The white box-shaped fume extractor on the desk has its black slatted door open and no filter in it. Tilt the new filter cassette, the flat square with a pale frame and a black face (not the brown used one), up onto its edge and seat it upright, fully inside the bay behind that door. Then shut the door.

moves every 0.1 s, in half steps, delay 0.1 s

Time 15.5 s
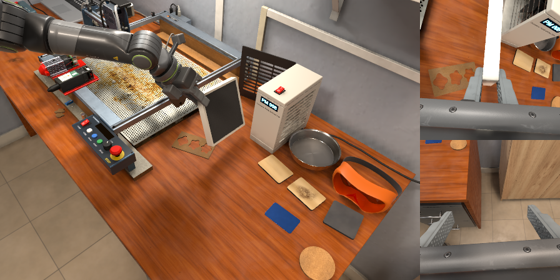C547 R512623218553568550572495431110e410598187 L500635413557580518570463439019e398580402

L555504541518506504500
L560506537514504502500
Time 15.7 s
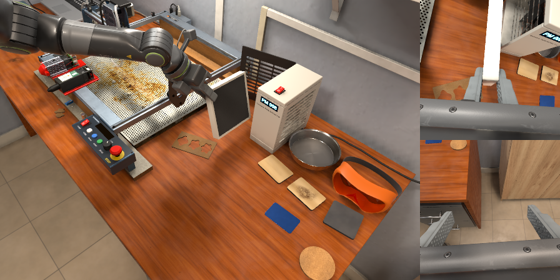C547 R512622218553568550572495431110e410598187 L506636419556580523569470434019e405581401

L558506533513504502500
L553506529513504502500
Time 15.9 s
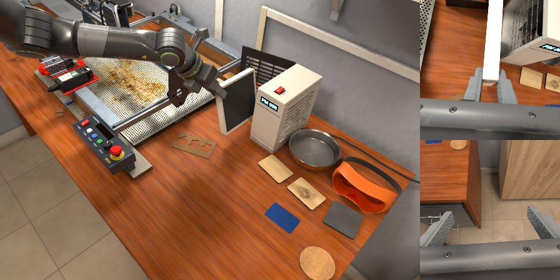C547 R512623218553568550572495431110e410598187 L513637423555579526569474432019e413583399

L539504523510502502500
L523500513
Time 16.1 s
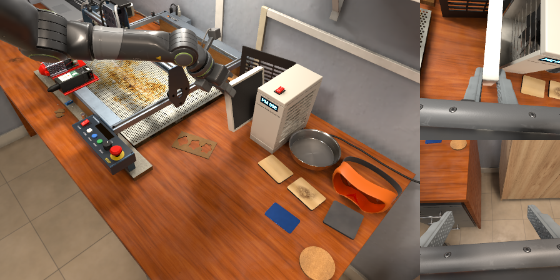C547 R512623218553568550572495431110e410598187 L519638426555579528568478430019e419583397

L508498503502502499500
hold
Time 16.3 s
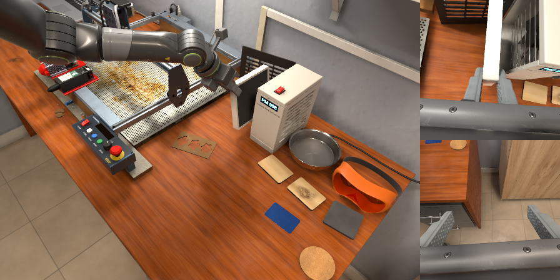C547 R512623218553568550572495431110e410598187 L522639427554579529568479429019e420583397

L497496499502500499500
hold
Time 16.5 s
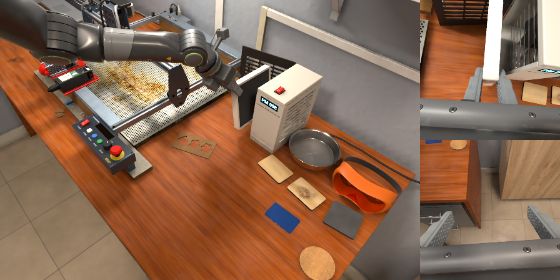C547 R511622218553568550572495431110e410598187 L521639427555579529567479429019e420583397

hold
hold
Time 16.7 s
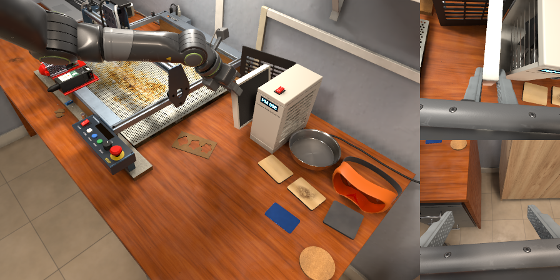C547 R512623218553568550572495431110e410598187 L522639427555579529567479429019e420583397

hold
L496496497
hold
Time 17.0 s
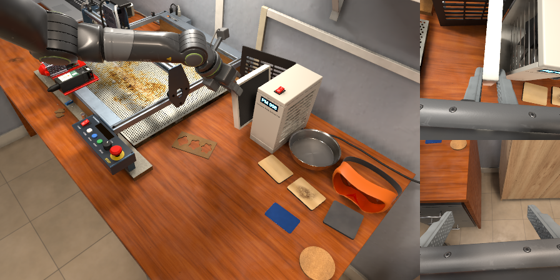C547 R512623218553568550572495431110e410598187 L521639427555579529567479429019e420583397

L498496496
hold
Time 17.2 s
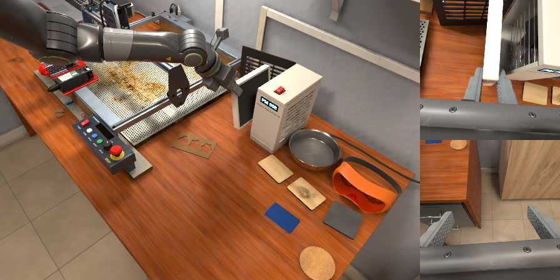C547 R512622218553568550572495431110e410598187 L521639427555579529567479429019e420583397

L499496498
hold
L500496500
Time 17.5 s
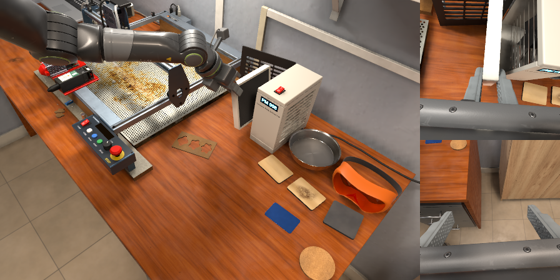C547 R512623218553568550572495431110e410598187 L522639427555579529567479429019e420583397

L504496500
L511498503
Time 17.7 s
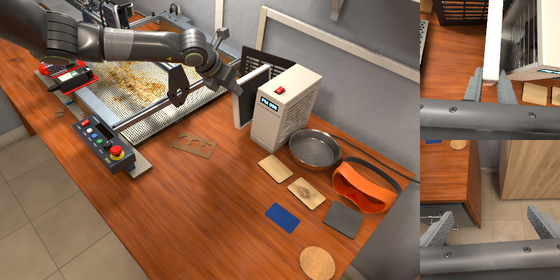C547 R512622218553568550572495431110e410598187 L522638427555578529567479429019e421583397

L520498508499500498500
L528498510
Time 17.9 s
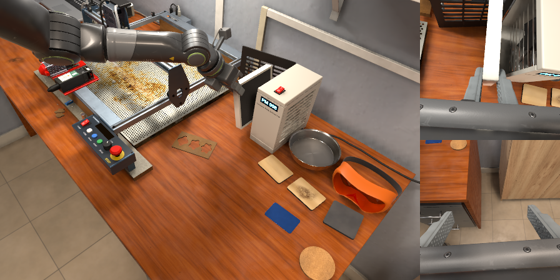C547 R511622218553568550572495431110e410598187 L525639428555578529567479429019e424583396

L531498511499500498500
L527500509495500494500
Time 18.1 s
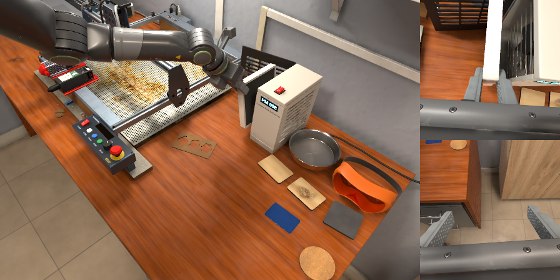C547 R512623218553568550572495431110e410598187 L528639430555578528567478429019e428582396

L521502505490500489500
L512504501487500484500
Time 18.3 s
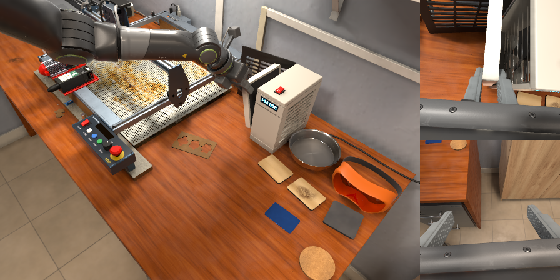C547 R512623218553568550572495431110e410598187 L531640430558578525566473430019e430581395

L507506496484500481500
L501508497485500483500
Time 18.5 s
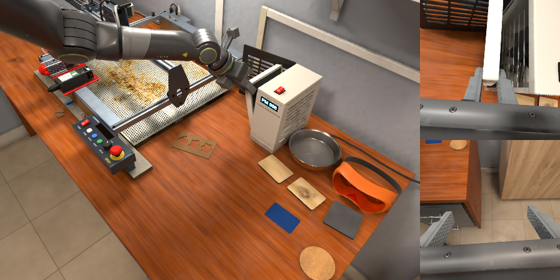C547 R512622218553568550572495431110e410598187 L532641430563575520564464432019e430581396

L499508498489500488500
L498506496495498494500
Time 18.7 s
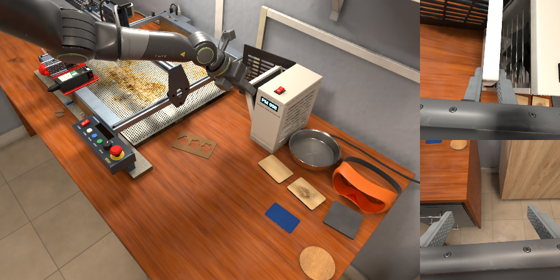C547 R511622218553568550572495431110e410598187 L532642430567573516562458434019e430581396

L500502496
L499500498
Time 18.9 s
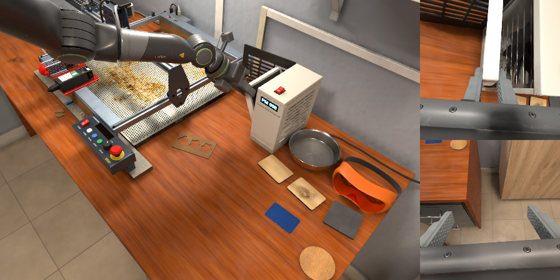C547 R512623218553568550572495431110e410598187 L532643430567572516562457435019e430581395

hold
L496498497
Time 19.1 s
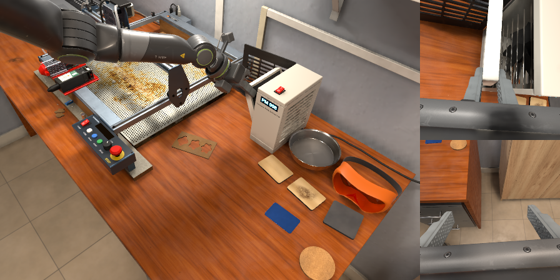C547 R512623218553568550572495431110e410598187 L532643430567572516562457435019e430581395

hold
hold
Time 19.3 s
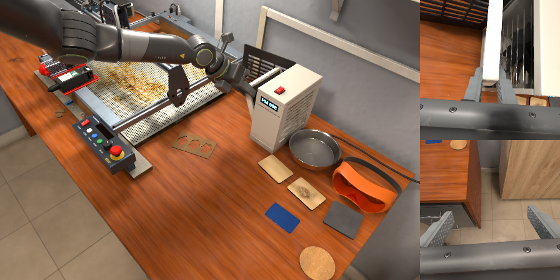C547 R512622218553568550572495431110e410598187 L532643430567572516562457435019e430581395

L497498499500502500513
hold
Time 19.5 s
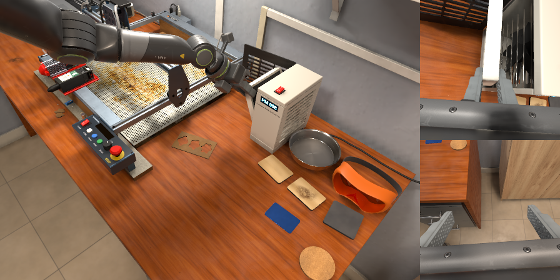C547 R512622218553568550572495431110e410598187 L532643430567572516562457435019e430581395

L497498499500500500500
hold
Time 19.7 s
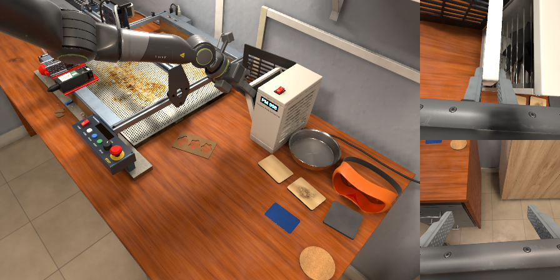C547 R512623218553568550572495431110e410598187 L532643430567572516562456435032e430581396

hold
L498496496
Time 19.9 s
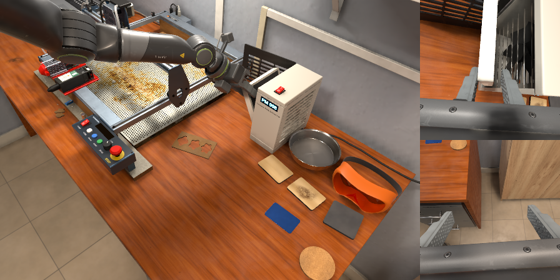C547 R512623218553568550572495431110e410598187 L532643430567572516562457435033e430581396

hold
L500494496
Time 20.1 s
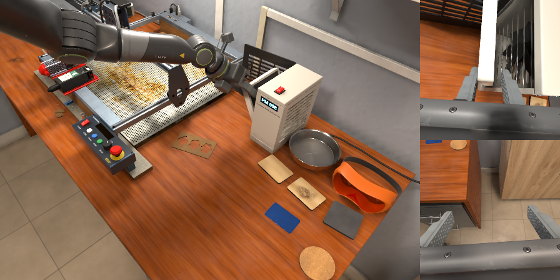C547 R512623218553568550572495431110e410598187 L532643430567572516562457435033e430581396

L501494493504506500500
L499496494511518499500
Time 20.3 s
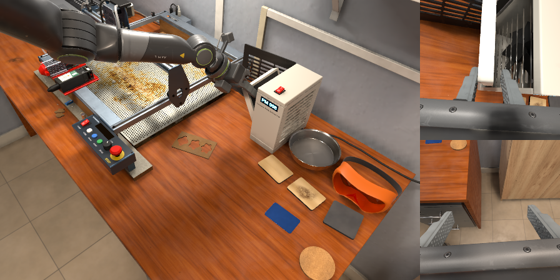C547 R512622218553568550572495431110e410598187 L533643429568572516561457433033e430581395

L497498495517526498500
L495498496519528497500
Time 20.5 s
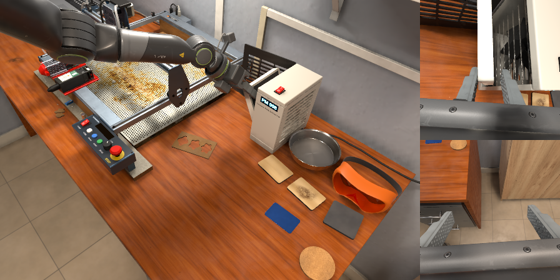C547 R512623218553568550572495431110e410598187 L533643429570571513553461425033e429581396

L494498497520530499500
L492500497520530499500
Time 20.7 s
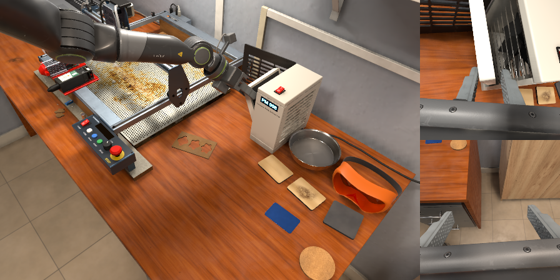C547 R512622218553568550572495431110e410598187 L532643429571569510544467417032e429581396

L493500499519530497500
L493500499520532499500
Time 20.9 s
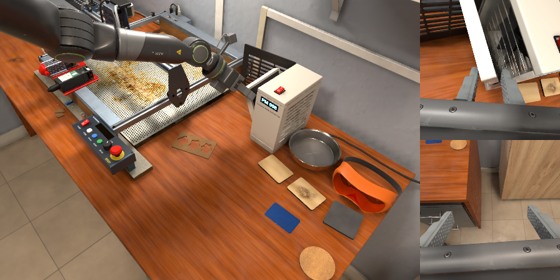C547 R512623218553568550572495431110e410598187 L532643429573568507534473410032e428581397

L493500499521532498508
L493500499521530498500
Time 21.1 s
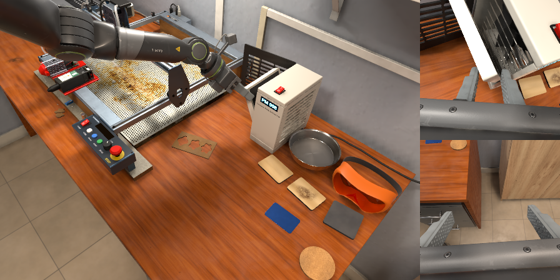C547 R512623218553568550572495431110e410598187 L531644429574567503522480405033e429580397

L493500499520530499523
L494500497520532499500
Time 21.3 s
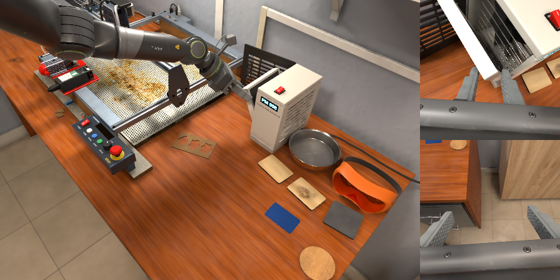C547 R512623218553568550572495431110e410598187 L530644429574567500511487402034e429580398

L495500494519530497540
L496498493517526498527
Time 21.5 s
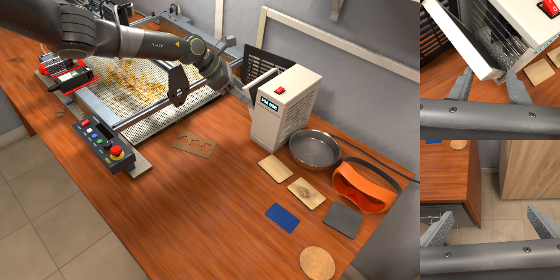C547 R512623218553568550572495431110e410598187 L530644429575566496500494400063e430579398

L497496490515520499500
L500494487509512500500
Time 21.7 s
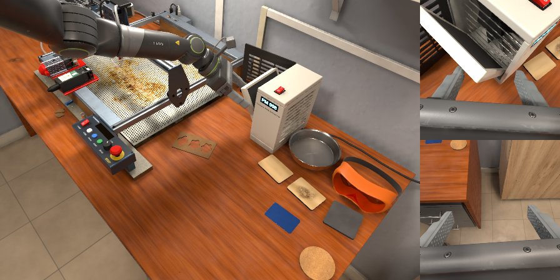C547 R512623218553568550572495431110e410598187 L530644428575566494492500400075e430579398

L500494482502506499500
L503494480
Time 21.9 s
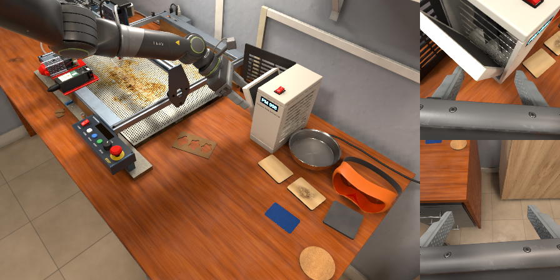C547 R512622218553568550572495431110e410598187 L530644426575566492489501401075e430579398

L506494481
L508492480
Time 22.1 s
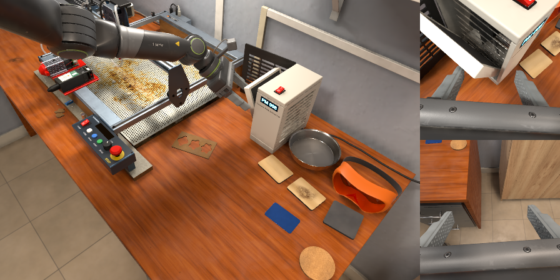C547 R512622218553568550572495431110e410598187 L531644425575566492489501401075e430580397

L507492478
L510492477
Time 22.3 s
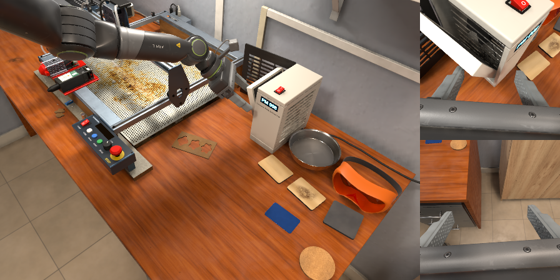C547 R512623218553568550572495431110e410598187 L532643422575566492489501401075e429580397

L514490475
L516490474
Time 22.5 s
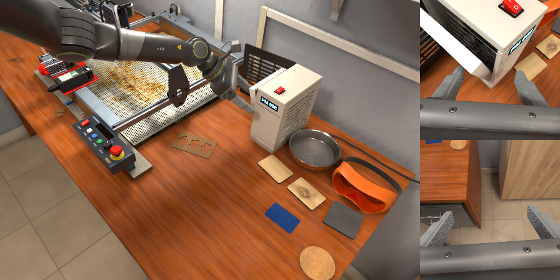C547 R512623218553568550572495431110e410598187 L534642420575566492489501401075e430581396

L517492476
L516492478
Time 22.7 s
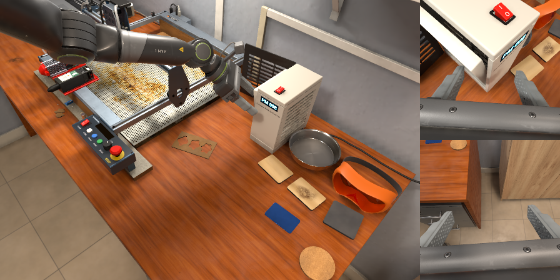C547 R512623218553568550572495431110e410598187 L536642417575566492489501401075e431581395

L512492480
L506492486
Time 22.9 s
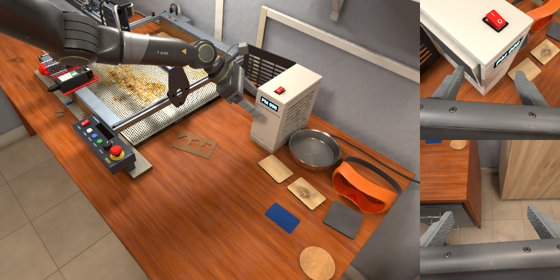C547 R512623218553568550572495431110e410598187 L538641415575566492489501401075e431582394

L495486494
L478476505
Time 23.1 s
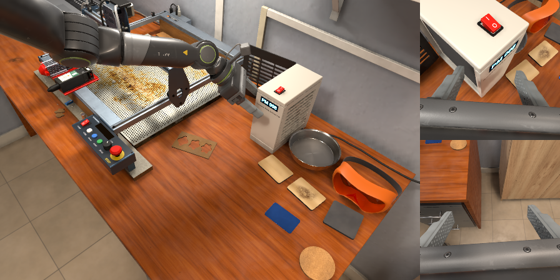C547 R512623218553568550572495431110e410598187 L538640415575566492489501401075e431582394

L465470516
L461466520
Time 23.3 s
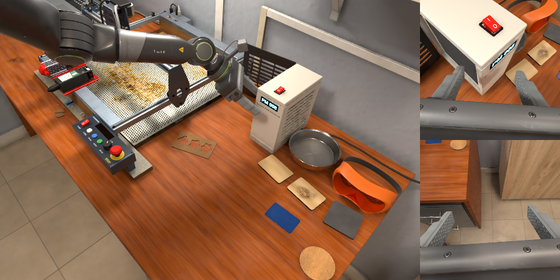C547 R512623218553568550572495431110e410598187 L534637416575566492489501401075e426581397

L464470517
L474480511
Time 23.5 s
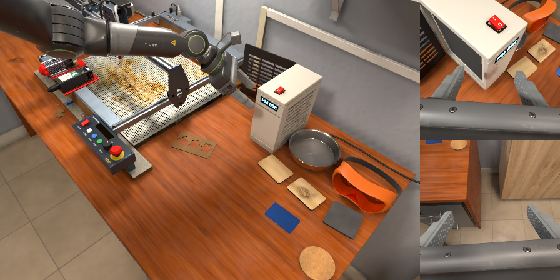C547 R511622218553568550572495431110e410598187 L529633419575566492489501401075e421579401

L487488505
hold
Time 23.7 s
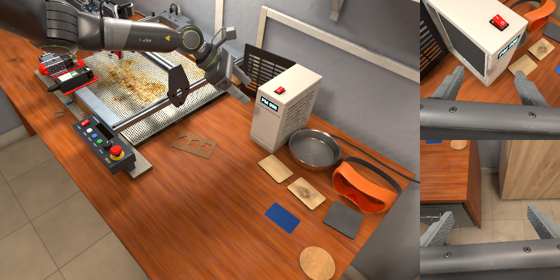C547 R511622218553568550572495431110e410598187 L529633420575566492489501401075e420579402

hold
hold
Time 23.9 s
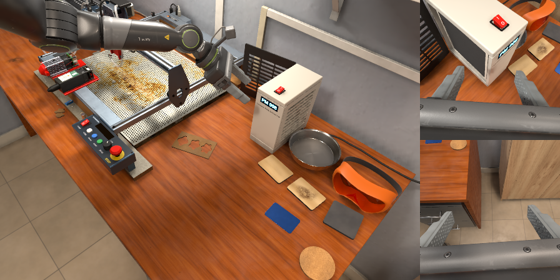C547 R512623218553568550572495431110e410598187 L529633419575566492489501401075e420579402

hold
R497500499 L496496497
R497504499
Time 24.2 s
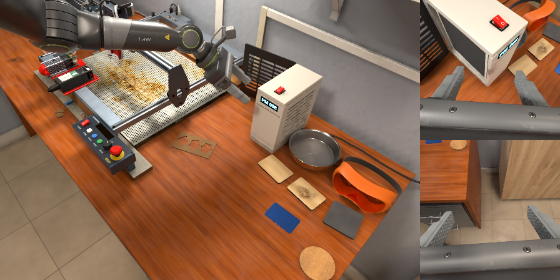C547 R512623218553568550572495431110e410598187 L529633419575566492489501401075e420579402

R496512497e503512501 L497496499e500508504
R498518496e504522498 Le497514508
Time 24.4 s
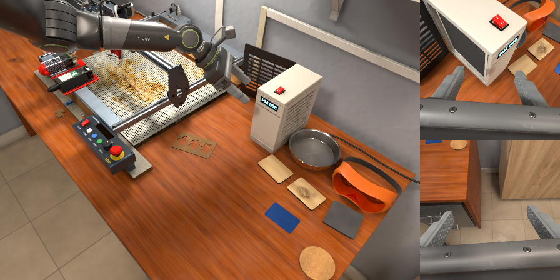C547 R511623218553568550572495431110e410599187 L528632419575566492489501401075e419579402

R499522498e504528500 Le497518511
R499526498e504530500 Le498518513
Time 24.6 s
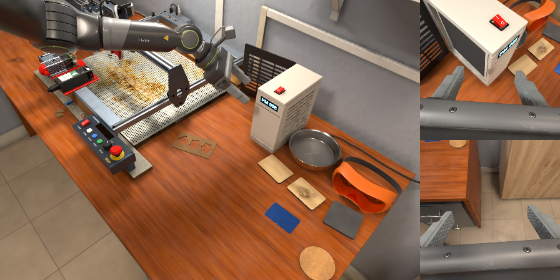C547 R511626218553568550572495431110e410602187 L529633419575566492489501401075e418581404

R497532499e503534501 Le496520513
R497534499e503536501 Le497520515
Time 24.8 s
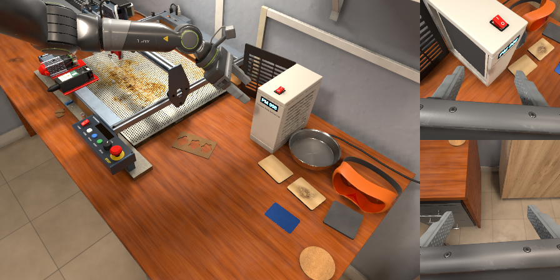C547 R512630218553568550572495431110e410606187 L529633419575566492489501401075e417583405

R497536499e503538501 Le497520515
R499540498e503540501 Le497520515
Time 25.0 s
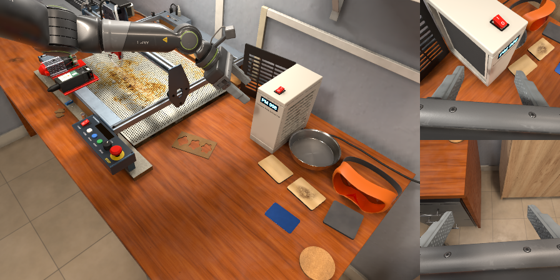C547 R511633218553568550572495431110e410610187 L528633420575566492489501401075e417585407

R498540496e503540501 Le499520516
R499538498e503540501 Le499520516
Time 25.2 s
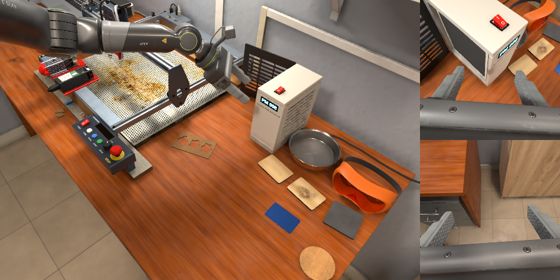C547 R511638218553568550572495431110e410614187 L528633419575566492489501401075e416587409

R499536498e504540500 Le499520516
R497534499e504538500 Le500518513
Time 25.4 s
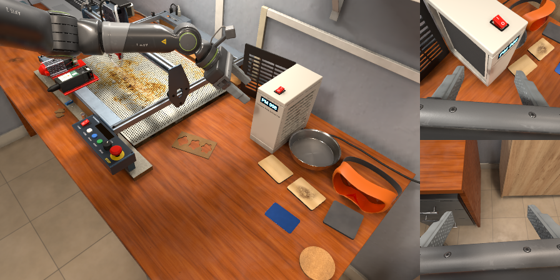C547 R512643218553568550572495431110e410619187 L529632419575566492489501401075e415589411

R496532497e503534501 Le502516512
R498528496e503528501 Le503514510
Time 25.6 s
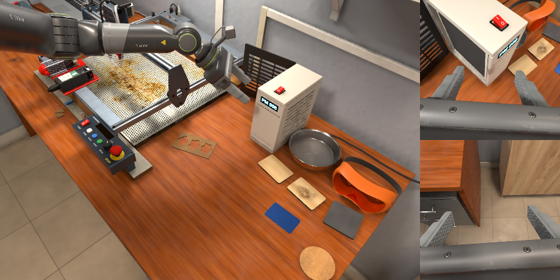C547 R511646218553568550572495431110e410623187 L529632420575566492489501401075e415591413

R499522498e503524501 Le504512507
R499516498e503518501 Le505510504
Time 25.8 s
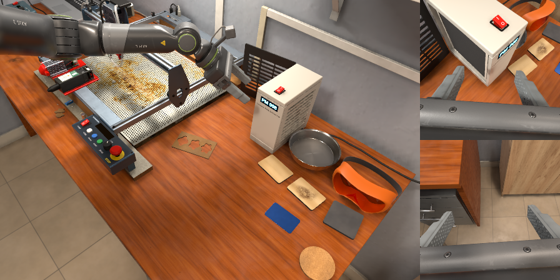C547 R511649218553568550572495431110e410625187 L529632420575566492489501401075e415592414

R497510499e503512501 L498500496
hold
